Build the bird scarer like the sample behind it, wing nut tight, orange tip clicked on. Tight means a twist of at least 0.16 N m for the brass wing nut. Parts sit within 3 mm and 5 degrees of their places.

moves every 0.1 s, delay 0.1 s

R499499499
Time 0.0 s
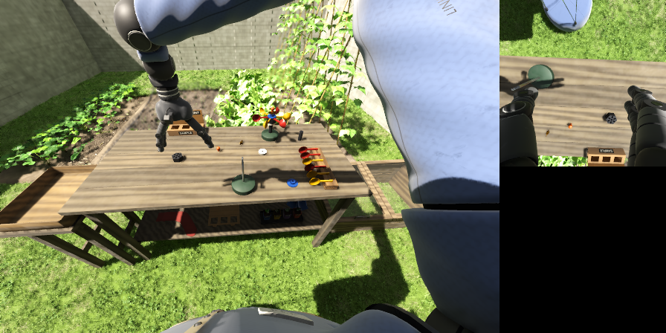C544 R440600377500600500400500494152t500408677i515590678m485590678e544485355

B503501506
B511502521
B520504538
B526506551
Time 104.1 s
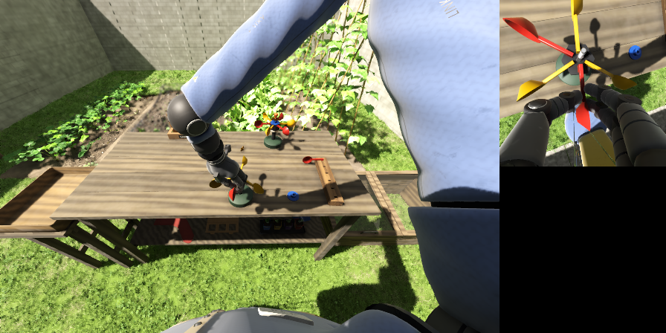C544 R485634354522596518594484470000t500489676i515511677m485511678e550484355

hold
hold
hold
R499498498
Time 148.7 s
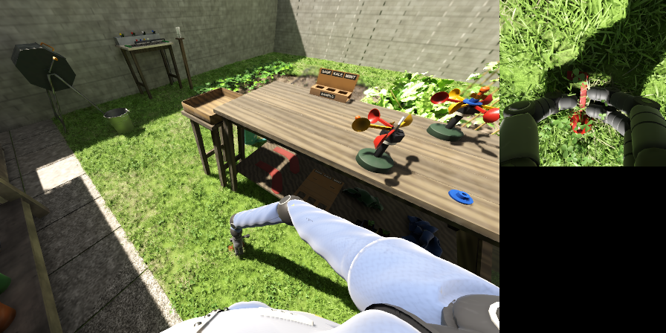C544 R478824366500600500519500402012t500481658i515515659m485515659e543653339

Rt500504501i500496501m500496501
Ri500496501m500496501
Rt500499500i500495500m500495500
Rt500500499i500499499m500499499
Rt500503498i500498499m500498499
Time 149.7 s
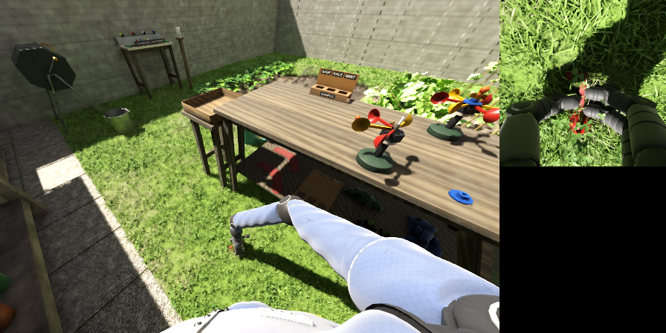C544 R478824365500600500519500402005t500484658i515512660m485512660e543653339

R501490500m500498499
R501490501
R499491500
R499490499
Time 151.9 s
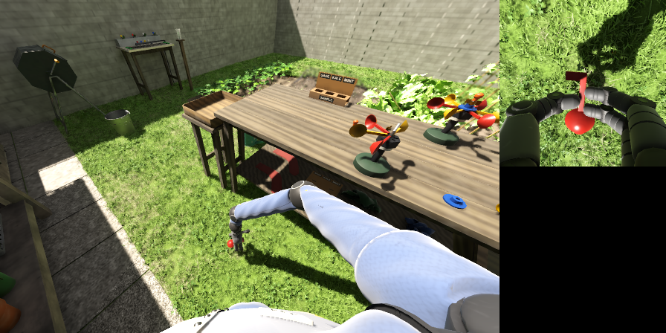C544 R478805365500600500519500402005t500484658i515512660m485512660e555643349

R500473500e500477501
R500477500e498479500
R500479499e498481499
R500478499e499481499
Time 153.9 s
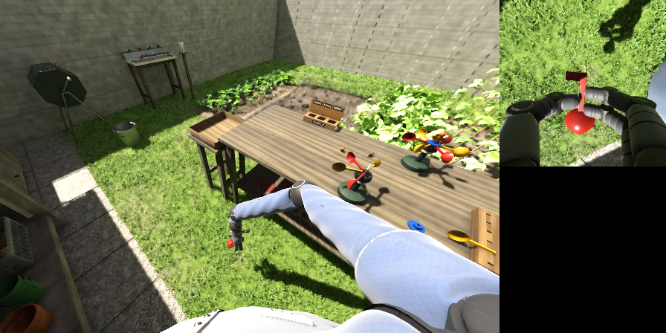C544 R478804365500600500519500402005t500484658i515512660m485512660e556642349

hold
hold
hold
hold
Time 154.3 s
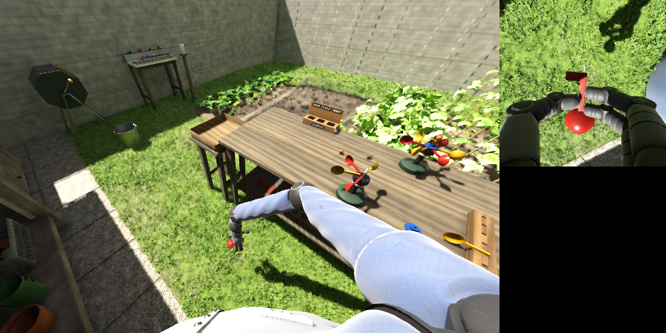C544 R478806365500600500519500402005t500484658i515512660m485512660e555643349

hold
R491484500500502500500
R482468500500504500500
R474456500500506500500
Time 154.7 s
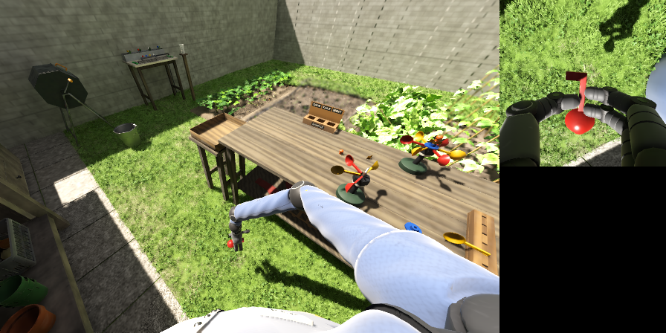C544 R477804365500600500518500402005t500484658i515512660m485512660e555642349

R470450499500507499500m500497498
R467445500500507499500
R468445499499507500500m500497499e488478513
R471444500499507500500e489476514
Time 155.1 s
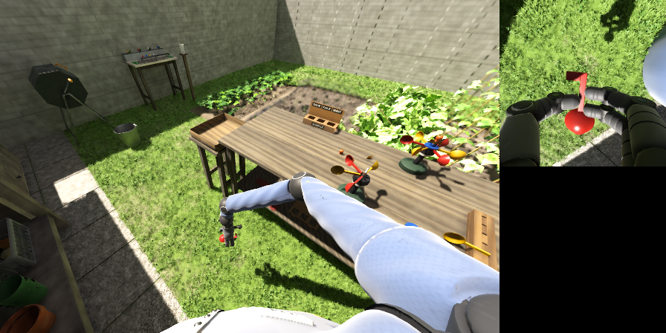C544 R465783365500600501508501400005t500484658i515512660m485512659e554634355

R475443499499507499500e490477513
R479441499499507499500e494478512
R484439500500508500500e498474513
R490439500500508500500
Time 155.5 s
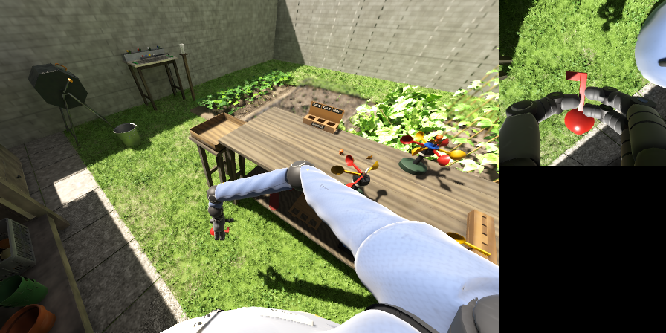C544 R455758365500600500498500400005t500484658i515512660m485511660e552624360

R494438500499507499500
R496437500499507499500
R498437500499508499500
R502437500499509499500e508469512
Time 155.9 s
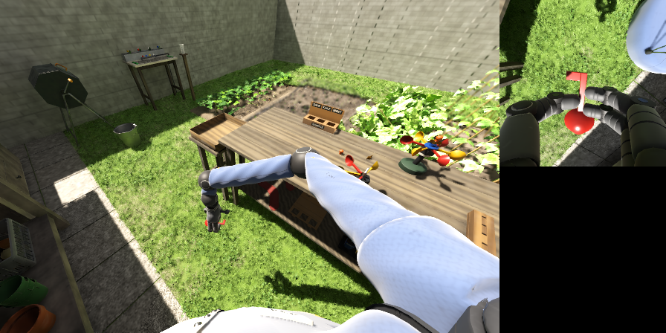C544 R452732366500600501487501401005t500484658i515512660m485511660e554612366

R505437500499511500500e509469511
R507438500499515500500e511469510
R510439501499517499500e512468509
R512439501499518499500e511458510
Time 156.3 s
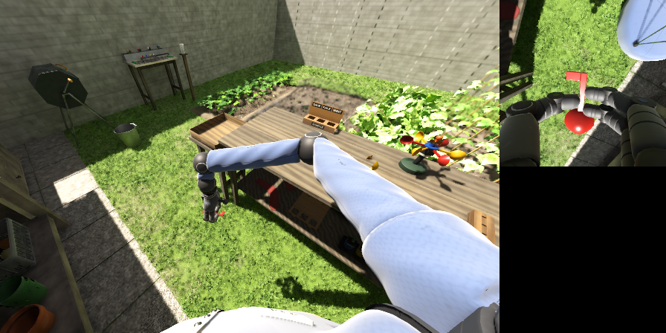C544 R454705366499600501470500405005t500484658i515512660m485511660e559598371

R513438500499518499500e512446511
R514438500499518499500e513442509
R514439500499518499500e515443506
R514439501499518500500e515441504
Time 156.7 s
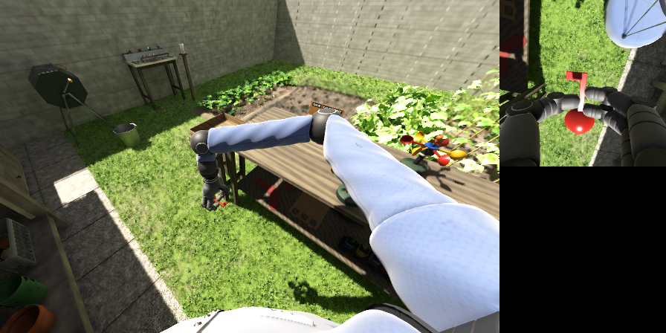C544 R460679366500600501445500416005t500484658i515512660m485511660e565577375

R515439501499518500500
R515438501499518499500e516445498
R514438501498518499500e515439495
R513439500498517500500e516441492
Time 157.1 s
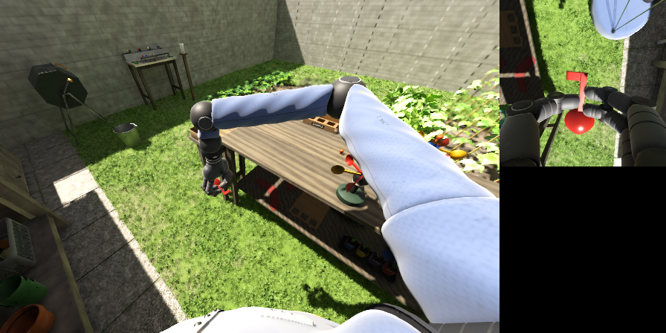C544 R467653367500600501425500434005t500484658i515512660m485511660e572552375

R514439500499517500500e518448490
R515438500499518500500e518447487
R514439500499518499500e517448485
R514438501499518499500e517450483
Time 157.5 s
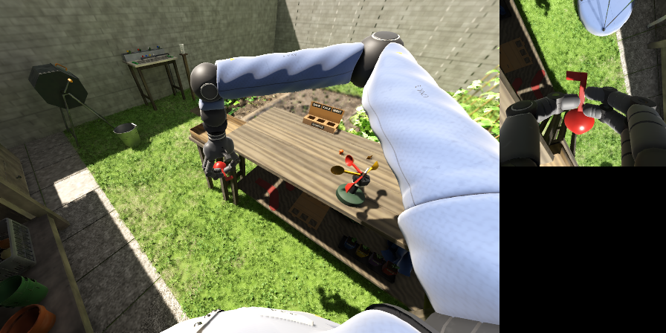C544 R473627368499600501410500455005t500484658i515512660m485511660e580528371

R513440500499517500500e517450480
R512447500499515500500e515447477
R509458500499512500500e510449476
R504476500500507500500i500497499e505469484
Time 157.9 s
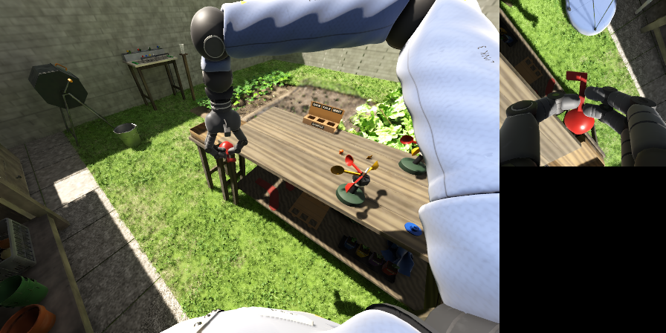C544 R480603368500600500402500479005t500484658i515512660m485511660e587505362

hold
hold
R499499500t500503499
hold
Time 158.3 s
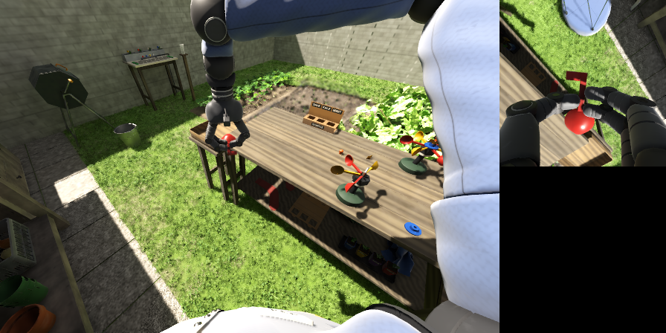C544 R481597369500600500401500485005t500484658i515512660m485511660e588496358

hold
R499498497
R498498497
hold
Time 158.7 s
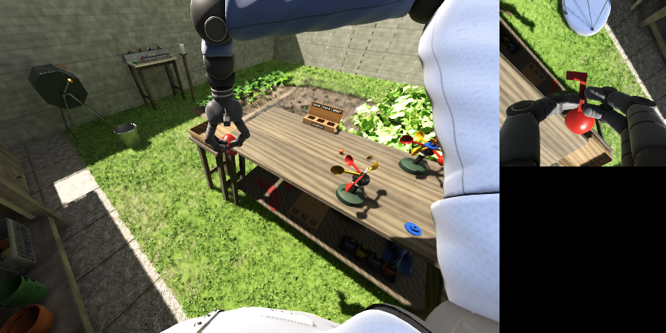C544 R481597368499600500401499485005t500484659i515512660m485511660e588496358

hold
hold
B500500497
B500500489
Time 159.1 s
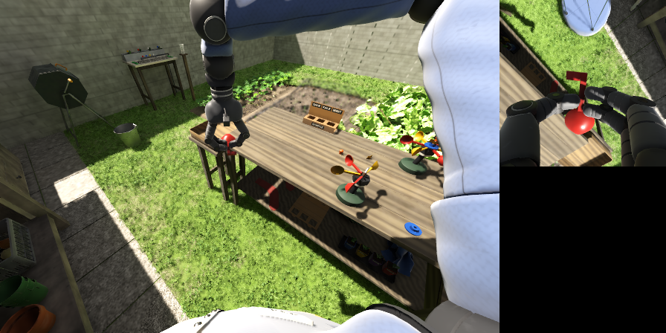C544 R481597368500600500401500485005t500484659i515512660m485511660e588496358

B500500479
B500500470
B500500461
B500500453
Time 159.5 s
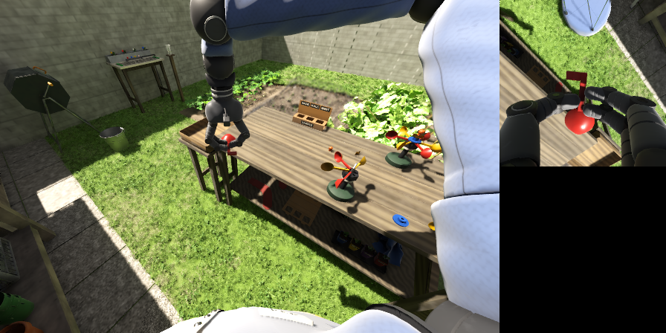C544 R481597368500600500401500485005t500484659i515512660m485511660e586496359

B500500445
B500500438
B500500433
B500499428
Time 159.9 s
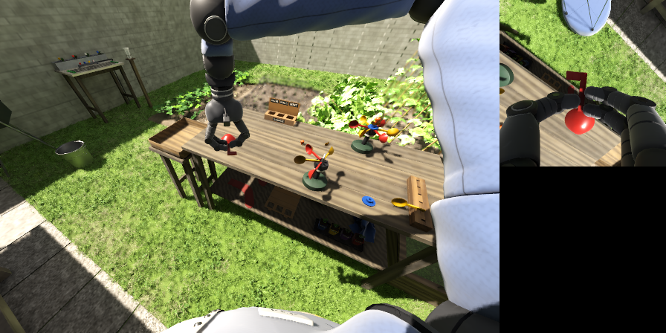C544 R481597368500600500401500485005t500484659i515512660m485511660e585496360

B500499424
B500500420
B500500419
R498499498500500499500 B501500418
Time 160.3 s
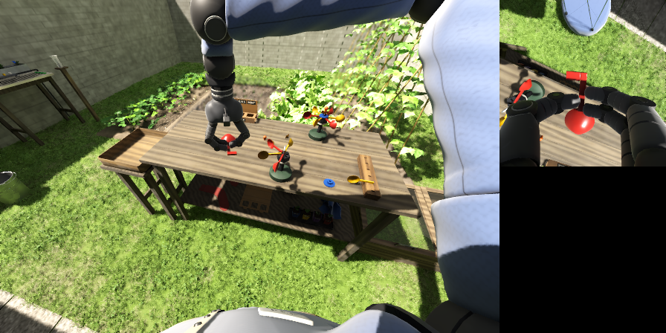C544 R481597368499600500401499485005t500484659i515512660m485511660e584496361

B501500419
B500499420
B500499424
B500500428
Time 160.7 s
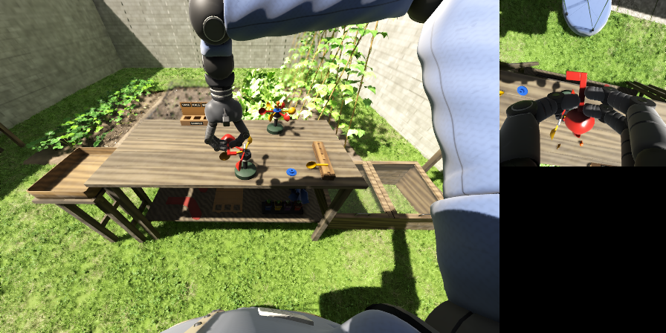C544 R481597368500600500401500485005t500484659i515512660m485511660e584496360

B500500432
B500500438
B500500446
B500500454
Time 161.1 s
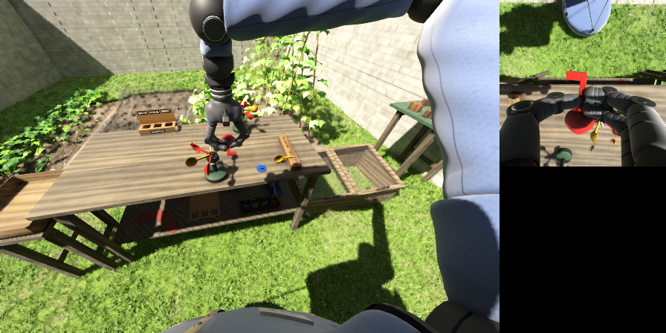C544 R481597368500600500401500485005t500484659i515512660m485511660e584496360

B500499462
B500500470
B500500479
B500500489
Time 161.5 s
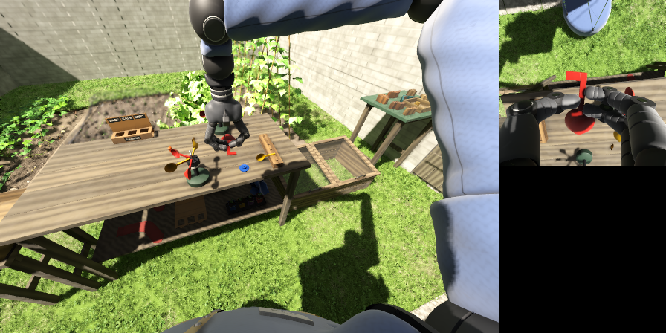C544 R481597368500600500401500485005t500484659i515512660m485511660e586496359

hold
hold
hold
hold
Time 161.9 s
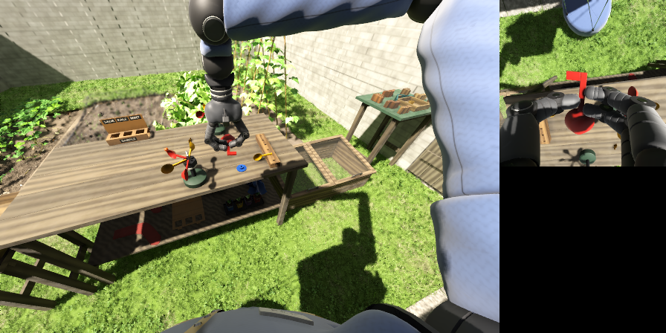C544 R481597368500600500401500485005t500484659i515512660m485511660e588496358

R492499513500507503500e501493496
R483499528500515506500e499485492
R477498536500520508500e498490495
R475499539501522510500m500498499e500507504
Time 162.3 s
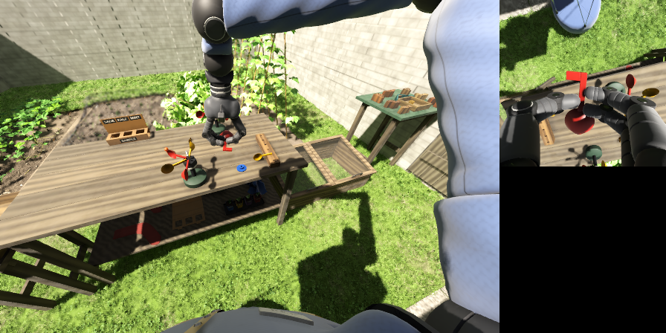C544 R476597376495600500400495500005t500484659i515512660m485511660e587492357

R475500541502522510500e503517509
R475501540503522510500e502521511
R473502536504522511500e502523511
R472503530506521513500e507525510
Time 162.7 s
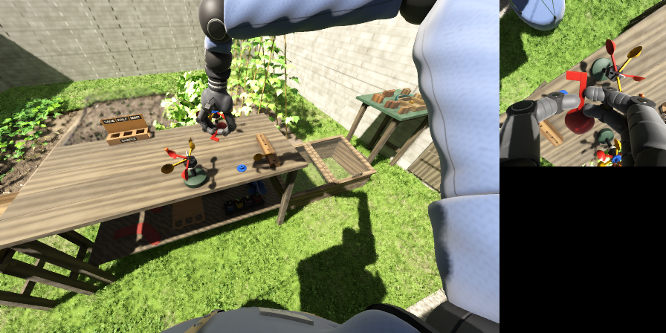C544 R465598394482598506407481531005t500484659i515512660m485511660e585496359

R476505521510518518500e526532508
R482505513514514523500e545540505
R485506508517512526500e550545503
R484506506518511526500e542547503
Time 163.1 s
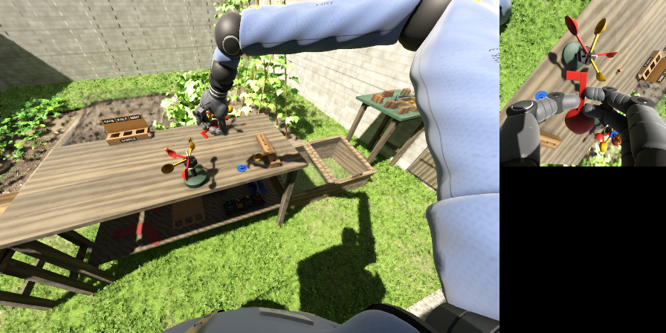C544 R456600403460588527426452547005t500484659i515512660m485511660e594508362

R481508505519511525500e532551505
R479510504520511524500e523557507
R480510503520511522500e516563508
R482509503520510521500e511567508
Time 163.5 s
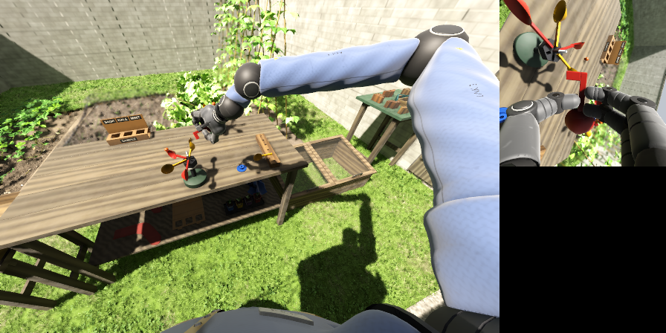C544 R447603407440558555456419539005t500484659i515512660m485511660e605527365

R486508501516508516500
R491509499512505512500e508556503
R492508498510503509500e509559498
R494508499510502508500
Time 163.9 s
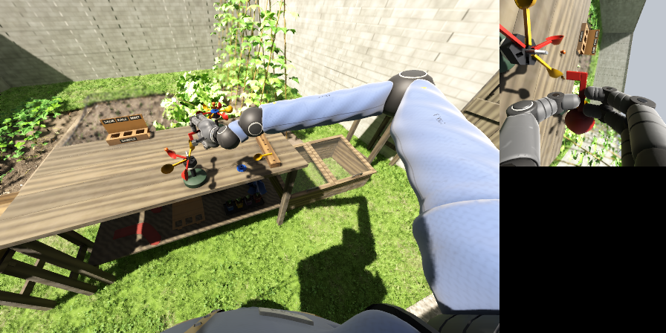C544 R442606408437533570478406525005t500484659i515512660m485511660e607550367

R493507499510502508500e503557497
R493510499510502508500e499560496
R494514498510501508500e493559496
R495514498510501508500e491557494
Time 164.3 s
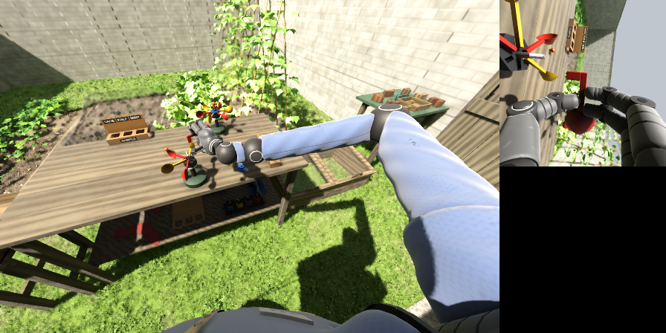C544 R439609408437517575489402513005t500484659i515512660m485511660e608573367

R495514497510500508500e489559492
R497510498508501506500e491544493
Re495522496
hold
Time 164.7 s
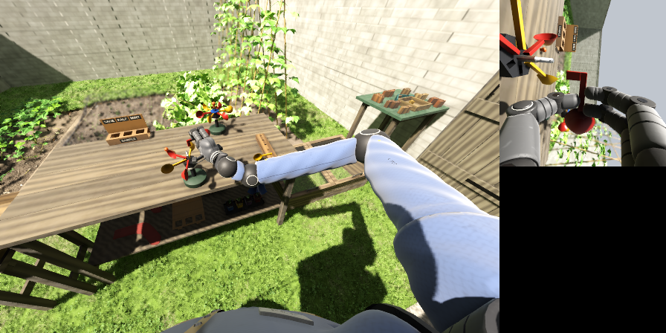C544 R438614408436504577497400503005t500484659i515512660m485511660e604593364

hold
hold
hold
R499499499
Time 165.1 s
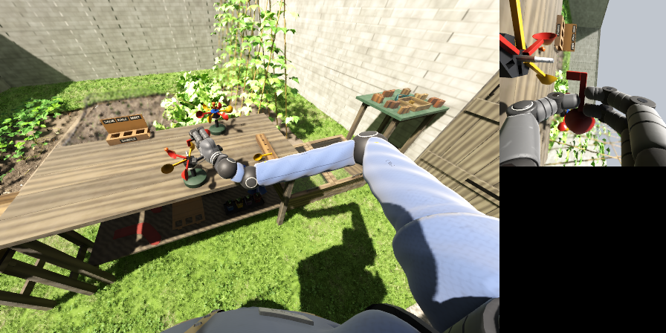C544 R438614408436503577498400502005t500484659i515512660m485511660e603595364

R499500500
hold
hold
R498513499
R496527499e497517496
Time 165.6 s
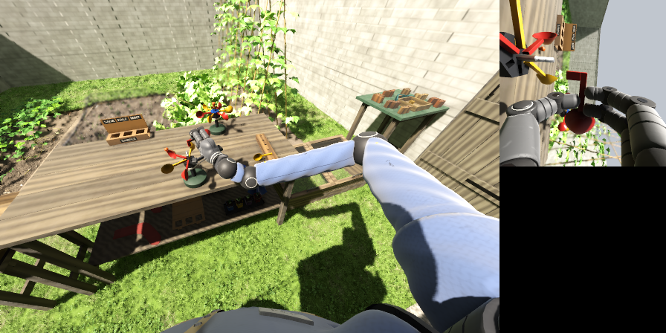C544 R438615408437503577498400502005t500484659i515512660m485511660e603595364

R496530498499500500500e496517496
R497525498e497513497
R498521498
R499518498
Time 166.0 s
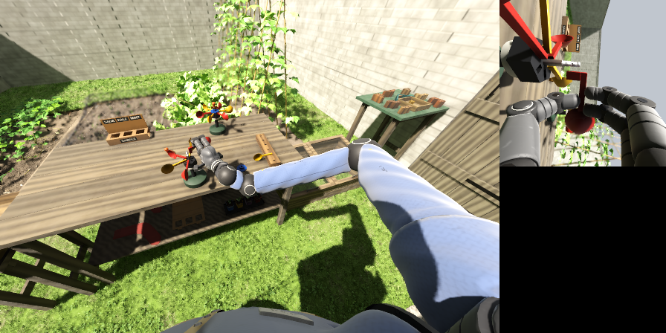C544 R437626408436503577498400503005t500484659i515512660m485511660e601602363

R499510499
hold
hold
hold
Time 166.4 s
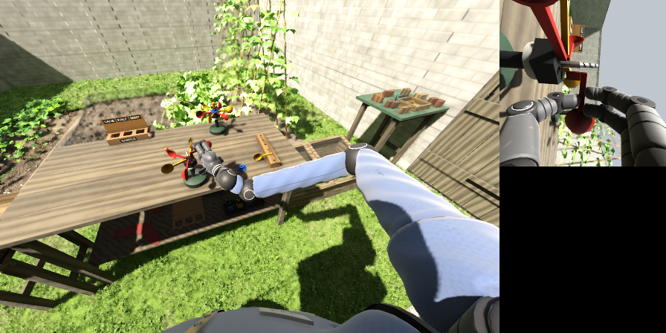C544 R437631408436503577498400503005t500484659i515512660m485511660e600606362

R500501498
R500503498
R500503499
R499503499
R499503499
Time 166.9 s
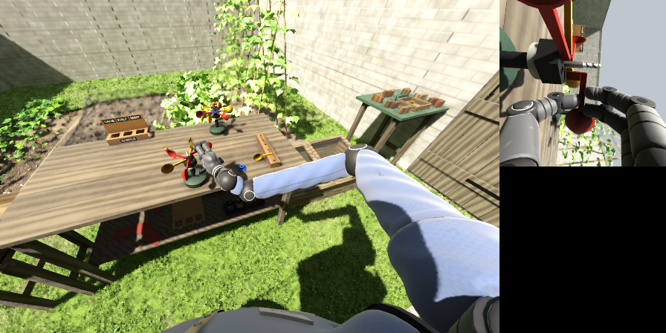C544 R437632408436503577498400503005t500484659i515512660m485511660e600606361

R499503499
R499501499
Rt500503498
Rt500503498i500497499m500497499
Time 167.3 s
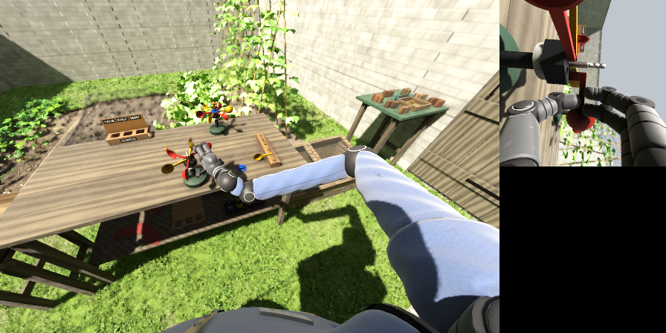C544 R437634408436503577498400503003t500485658i515511660m485511659e600608361

Rt500504498
R499499499
R499501499t500505497i500496498m500496498e501496501
R499504499t500506497m500495498
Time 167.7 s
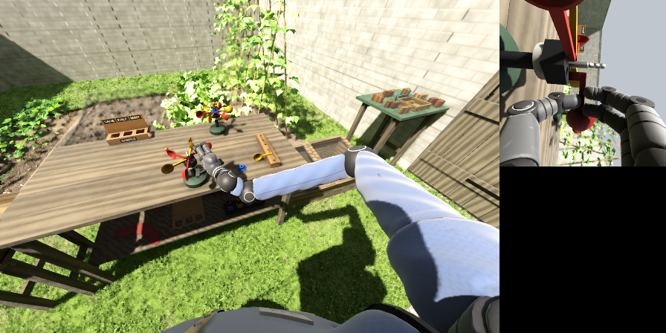C544 R437634408437503577498400503003t500485658i515511660m485511660e600608361

R499505499i500495498
R499506498
R499505498t500507496
R499504499i500495497
